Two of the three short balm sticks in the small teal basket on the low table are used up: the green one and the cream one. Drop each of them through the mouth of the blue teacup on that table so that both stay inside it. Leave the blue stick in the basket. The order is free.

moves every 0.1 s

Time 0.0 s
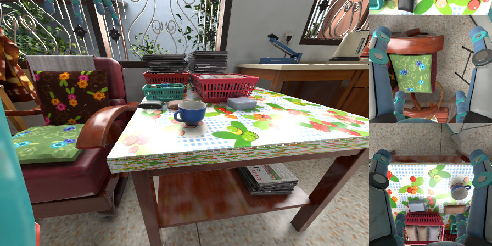C526 R549461295500600500422500562126t500427623i572500623m500572623r428500623e591422237 L437472353500600501579501438126t500573623i573500623m500427623r427500623e382447314

R500499499 L500499499
hold
L499499500
R499498500 L499500501
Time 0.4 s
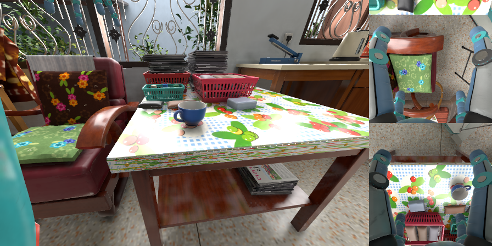C526 R549461295500600500422500562126t500427623i572500623m500572623r428500623e591422237 L437472353500600501579501438126t500573623i573500623m500427623r427500623e382447314

L499500501
L499501502500499499500
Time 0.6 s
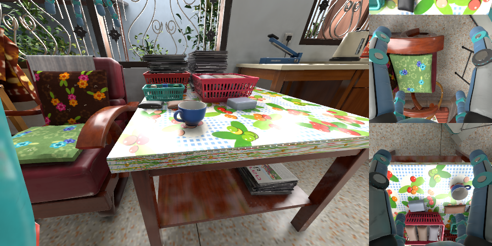C526 R549461295500600500422500562126t500427623i572500623m500572623r428500623e591422237 L437472353500600501579501438126t500573623i573500623m500427623r427500623e382447314

L499502502e499505501
L498503503e500506503
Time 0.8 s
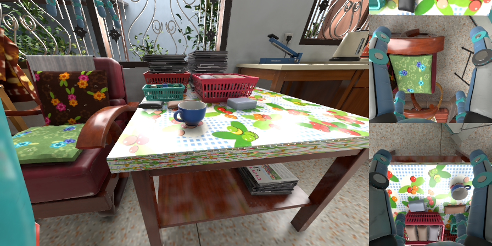C526 R549461295500600500422500562126t500427623i572500623m500572623r428500623e591422237 L437473354501600501579500439126t500573623i573500623m500427623r427500623e382447314

L499504504500499499500e500505502
L499505504e500505502
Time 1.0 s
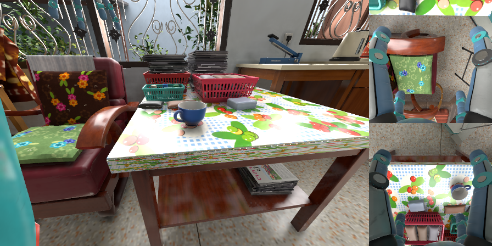C526 R549461295500600500422500562126t500427623i572500623m500572623r428500623e591422237 L437474355501600501579500439126t500573623i573500623m500427623r427500623e382448315

L499505505499499499500e500506503
L499505506e500505503
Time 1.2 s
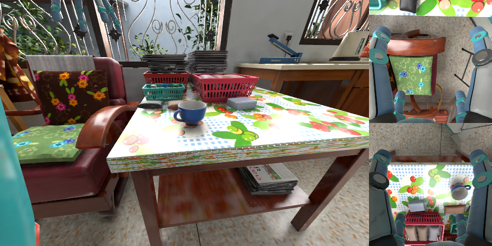C526 R549461295500600500422500562126t500427623i572500623m500572623r428500623e591422237 L437475356502600500580499440126t500573623i573500623m500427623r427500623e382450315

L500507506500499499500e500506503
L500508506500499499500e501507504
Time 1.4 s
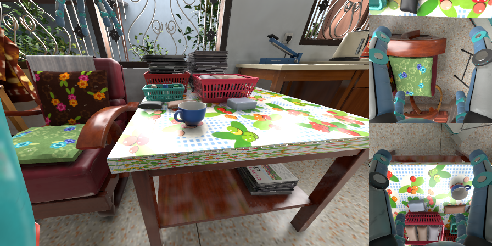C526 R549461295500600500422500562126t500427623i572500623m500572623r428500623e591422237 L437477357502600500580498440126t500573623i573500623m500427623r427500623e382451316

L501508507e501508504
L501507508499500499500e502507505
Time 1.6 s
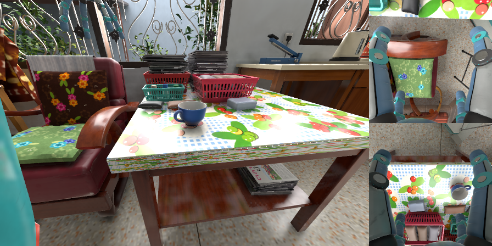C526 R549461295500600500422500562126t500427623i572500623m500572623r428500623e591422237 L437479359503600500581498441126t500573623i573500623m500427623r427500623e383453317

L502507508e502507505
L503508508500500499500e503507506
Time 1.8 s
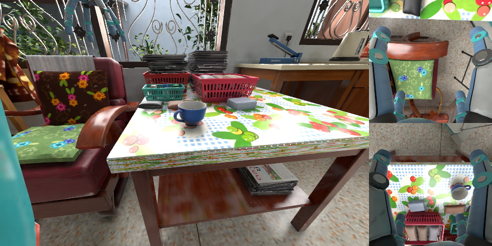C526 R549461295500600500422500562126t500427623i572500623m500572623r428500623e591422237 L437481361503600499581496441126t500573623i573500623m500427623r427500623e383454318

L504509508500500499500e503507506
L504508509499500499500e504507507
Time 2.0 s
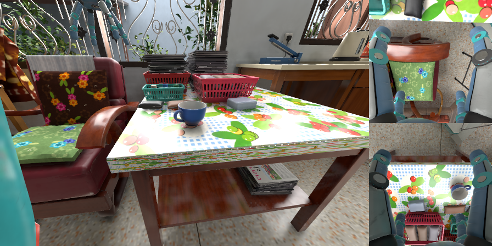C526 R549461295500600500422500562126t500427623i572500623m500572623r428500623e591422237 L438483363504600499581496441126t500573623i573500623m500427623r427500623e384455320

L504508509e505505507
L505508508e505505507
